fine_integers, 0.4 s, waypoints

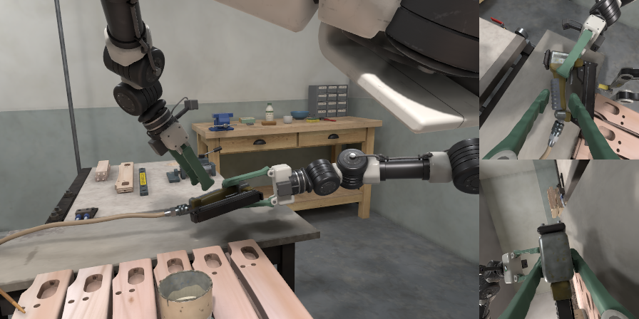R 661 240 80, 29 95 -11, -6 -9 -99, 40. L 657 318 130, 7 -53 -85, -99 -14 0, 40. Camera -81 570 350, 88 -43 -22, -44 -90 -3
66133,24030,7984,-16578,2745,-1943,4031,65677,31833,12983,20488,-17804,5896,4028

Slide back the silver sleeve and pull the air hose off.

66090,23898,8231,-16459,2744,-1860,3113,64466,36554,11840,20232,-22543,868,4028
